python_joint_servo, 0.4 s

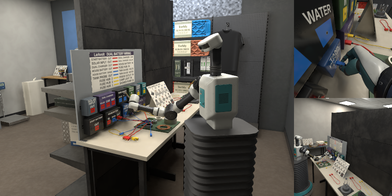R joints 35 30 68 -20 -85 119, 530 -612 925, 51 -28 -82, -52 -85 -3, 0, tips 14 37 123, 16 59 125, 6 45 63, -10 43 55, -22 42 51. Torso joints 335. Base. Camera 481 1209 1453, -6 -97 -21, -100 7 -2
arm.servo_j([0.608, 0.522, 1.182, -0.343, -1.489, 2.084])
arm.gripper.move(0.000)
arm.move_thumb(0.014, 0.037, 0.123)
arm.move_index(0.016, 0.059, 0.125)
arm.move_middle(0.006, 0.045, 0.063)
arm.move_ring(-0.010, 0.043, 0.055)
arm.move_little(-0.022, 0.042, 0.051)
torso.move(0.335)
base.move(0.000, 0.000, 0.000)

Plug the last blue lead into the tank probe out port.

arm.servo_j([0.586, 0.530, 1.210, -0.330, -1.489, 2.089])
arm.move_thumb(0.015, 0.036, 0.123)
arm.move_index(0.016, 0.060, 0.125)
arm.move_ring(-0.011, 0.043, 0.056)
arm.move_little(-0.021, 0.042, 0.051)
